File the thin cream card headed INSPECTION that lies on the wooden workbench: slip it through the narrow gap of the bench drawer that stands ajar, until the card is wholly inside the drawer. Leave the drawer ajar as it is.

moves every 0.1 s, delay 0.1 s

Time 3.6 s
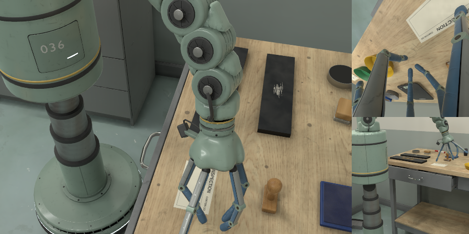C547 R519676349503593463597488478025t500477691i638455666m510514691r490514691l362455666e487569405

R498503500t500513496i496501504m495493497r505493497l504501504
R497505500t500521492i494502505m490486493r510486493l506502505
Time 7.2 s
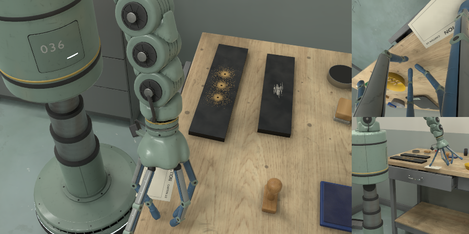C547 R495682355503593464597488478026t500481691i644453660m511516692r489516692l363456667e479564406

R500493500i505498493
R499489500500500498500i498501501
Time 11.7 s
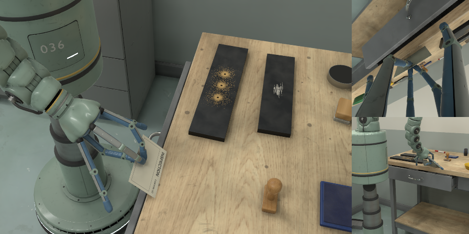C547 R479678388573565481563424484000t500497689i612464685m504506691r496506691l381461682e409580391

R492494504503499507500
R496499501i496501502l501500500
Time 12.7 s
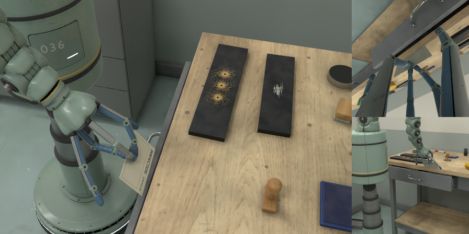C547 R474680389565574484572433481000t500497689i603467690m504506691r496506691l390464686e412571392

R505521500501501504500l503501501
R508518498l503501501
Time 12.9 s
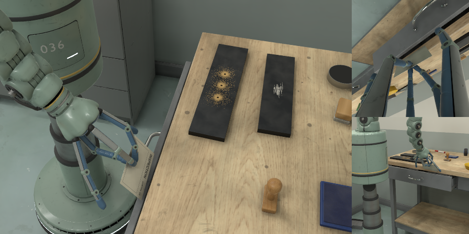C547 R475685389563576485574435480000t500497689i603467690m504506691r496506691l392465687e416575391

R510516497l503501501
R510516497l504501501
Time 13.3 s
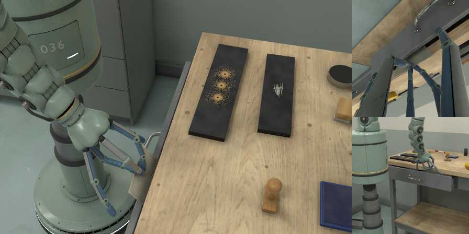C547 R479692388563576485574436480000t500497689i603467690m504506691r496506691l397467689e421581390

R506509499
R504506500
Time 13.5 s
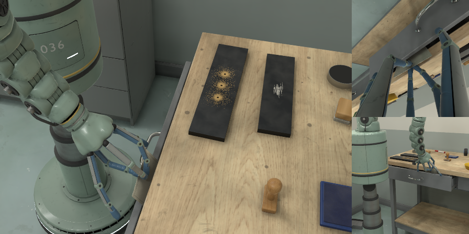C547 R481694387563576484574436480000t500497689i603467690m504506691r496506691l397467689e423583389

R501503500
hold
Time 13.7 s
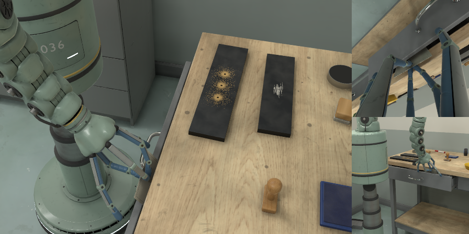C547 R481695387562576484574436480000t500497689i603467690m504506691r496506691l397467689e424584389

hold
Rt500507497m495492496r505492496
Rt500502499m498498499r502498499
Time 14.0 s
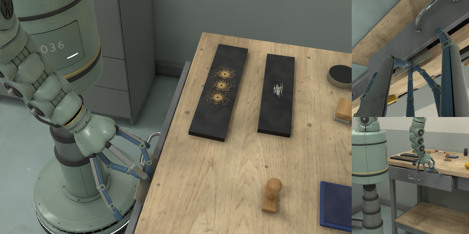C547 R481695387562577484574436480000t500497690i603467690m504506691r496506691l397467689e424584390

Rt500499500m500501500r500501500
Rt500498500m501501500r499501500
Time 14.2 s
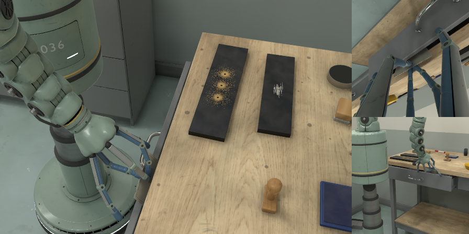C547 R481695387562577484574436480001t500496690i603467690m505507692r495507692l397467689e424584390

Rt500498500m501501500r499501500
Rt500498500m501501500r499501500
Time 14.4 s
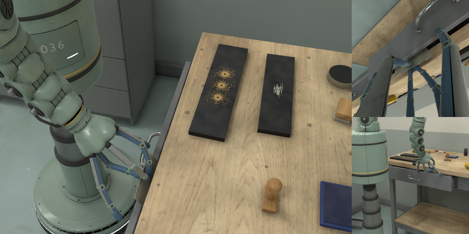C547 R481695387562577484574436480004t500495690i603467690m506508692r494508692l397467689e424584390

Rt500495500i508497496m502503499r497504499l492497496
Rt500494501i520494489m502503500l479493488
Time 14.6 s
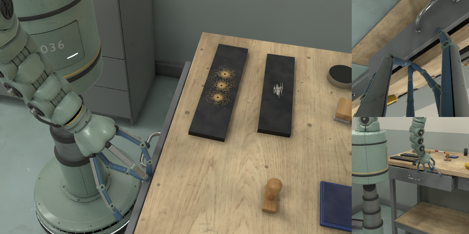C547 R481695387562577484574436480007t500492690i604466689m506509691r494509692l395466688e424584390

Rt500495501i523492485r498502500l476492486
Rt500497501i519494487l478493485
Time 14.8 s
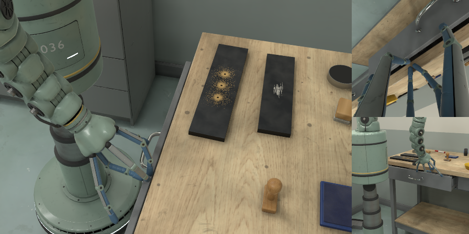C547 R481695387562577484574436480013t500488691i621461679m508511691r492511691l377460678e424584390

R499500500i515495488l486496489
R496497501i510497492l492497493
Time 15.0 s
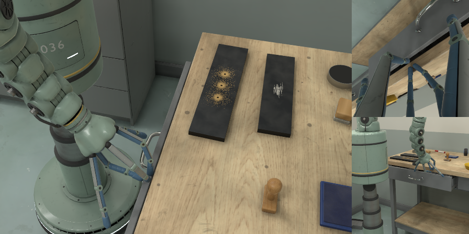C547 R481695387562577484574436480014t500487691i631457672m508511692r492511692l367457670e424584389

R491493502i507498494l496499496
R485487504l498499498
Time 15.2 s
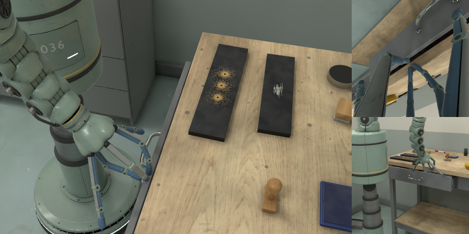C547 R479694388562577484574436480014t500487691i636456667m508511692r492511692l363455667e422583390

R480481505l499500498
R476474505l496499496
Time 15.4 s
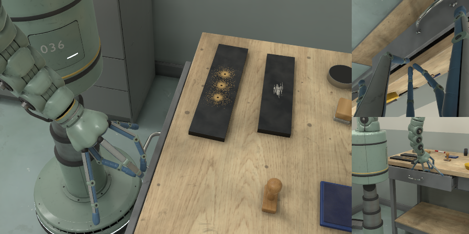C547 R475690389562577484574436480014t500487691i638455666m508511692r492511692l365456669e417579391

R476470505l495499496
R479472506l497499497
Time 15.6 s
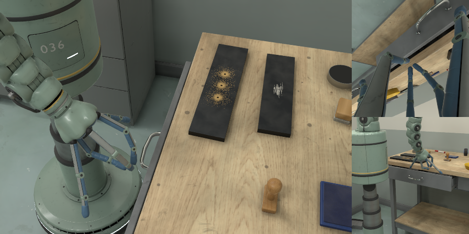C547 R469683390562577484574436480014t500487691i638455666m508511692r492511692l364456668e411573392

R484477504l497499497
R490484502e482485505
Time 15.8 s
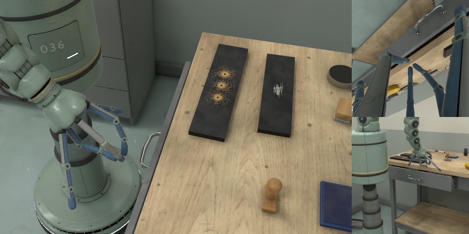C547 R466678392562577484574436480014t500487691i638455666m508511692r492511692l362455666e407567394

R494489500l499500499e486490504
R497495501
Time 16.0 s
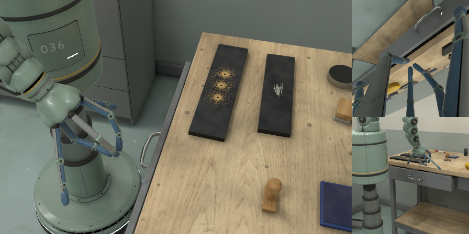C547 R464676391562577483574436480014t500487691i638455666m508511692r492511692l361455665e404565395

R499499501
hold
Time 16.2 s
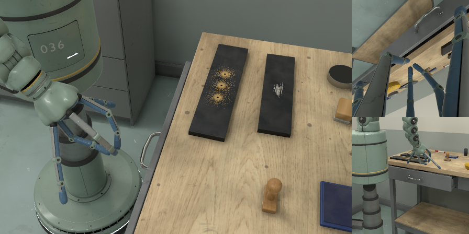C547 R464675392562577484574436480014t500487691i638455666m508511692r492511692l362455665e403565395

hold
hold
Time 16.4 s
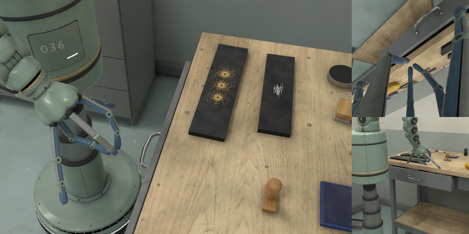C547 R464675392562577484574436480014t500487691i638455666m508511692r492511692l362455665e403565395

hold
hold
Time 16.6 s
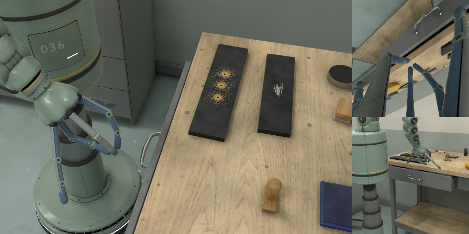C547 R464675392562577484574436480014t500487691i638455666m508511692r492511692l362455665e403565395

hold
hold
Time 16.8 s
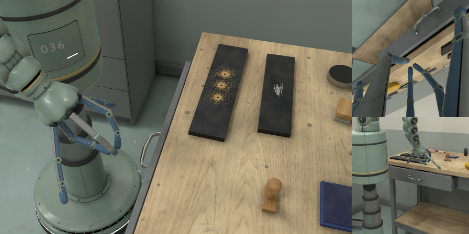C547 R464675392562577484574436480014t500487691i638455666m508511692r492511692l362455665e403565395

hold
hold
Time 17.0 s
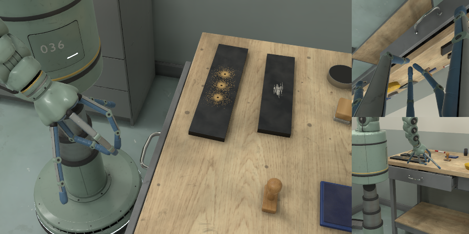C547 R464675392562577484574436480014t500487691i638455666m508511692r492511692l362455665e403565395

done
